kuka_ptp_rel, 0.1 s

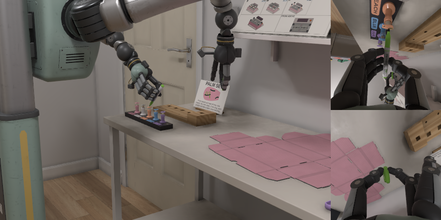R joints 114 38 -114 96 -73 17 87, 574 -211 182, 6 9 -99, 49 86 10, 5, tips 0 -12 144, 23 89 140, 0 10 145, -23 78 145. L joints 95 59 -116 125 -23 4 -18, 458 56 122, 14 -75 -65, 98 19 0, 6, tips 0 13 144, 23 -11 146, 0 -11 146, -23 -10 146. Torso joints 688. Base. Camera -445 -1340 448, 55 80 -23, 83 -56 -1

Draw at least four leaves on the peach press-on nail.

R: GRIP(0.0)
L: GRIP(0.0)
